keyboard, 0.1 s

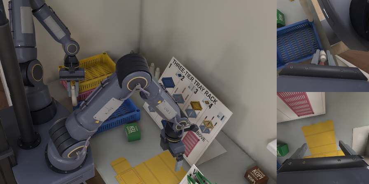R 170 1131 880, 0 100 0, 42 0 -91, 110. L -256 1107 1212, 3 94 -34, -100 0 -9, 22. Base. Camera 1238, 3 67 75, 100 -4 0

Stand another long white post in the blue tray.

L> z23
